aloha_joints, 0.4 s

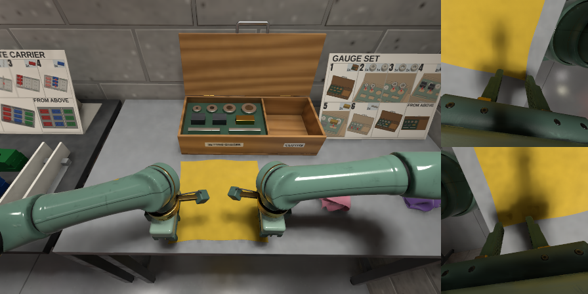R joints 70 34 -102 117 86 -92 28, 328 -113 43, 0 1 -100, 100 -3 0, 41. L joints 45 35 -74 119 88 -116 25, 319 120 45, -2 -1 -100, -100 1 2, 41. Torso joints 390. Base. Head 0 50. Camera 126 0 602, 64 0 -77, 0 -100 0
[0.788, 0.611, -1.297, 2.073, 1.535, -2.024, 0.429, 0.37, 1.216, 0.591, -1.781, 2.041, 1.503, -1.609, 0.486, 0.37, 0.390, 0.000, 0.000, 0.000, -0.002, 0.872]

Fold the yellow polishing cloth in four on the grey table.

[0.782, 0.612, -1.296, 2.067, 1.525, -2.017, 0.419, 0.37, 1.208, 0.586, -1.784, 2.035, 1.494, -1.606, 0.487, 0.37, 0.390, 0.000, 0.000, 0.000, -0.002, 0.872]
